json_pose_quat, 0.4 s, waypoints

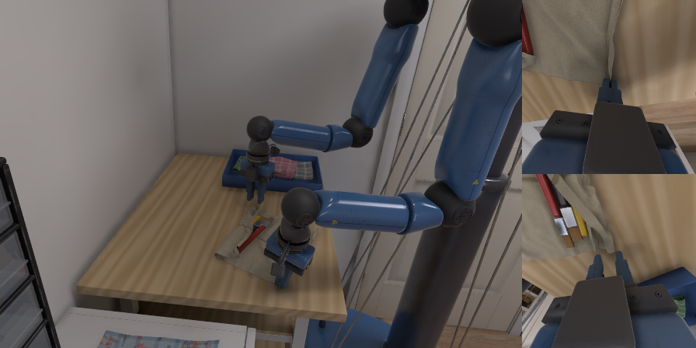R 458 -101 44, 0 0 -100, 90 -44 0, 25. L 392 226 20, 6 -16 -99, -84 52 -13, 2. Base. Camera 480 828 583, -3 -90 -44, -100 0 6
{"right": {"position": [0.458, -0.101, 0.044], "rotation": [0.002, -0.850, -0.527, 0.001], "gripper": 0.025}, "left": {"position": [0.392, 0.226, 0.020], "rotation": [0.014, 0.481, -0.873, 0.084], "gripper": 0.002}, "base": [0.000, 0.000, 0.000]}

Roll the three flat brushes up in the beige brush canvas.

{"right": {"position": [0.460, -0.102, 0.039], "rotation": [0.002, -0.842, -0.540, 0.001]}, "left": {"gripper": 0.003}}
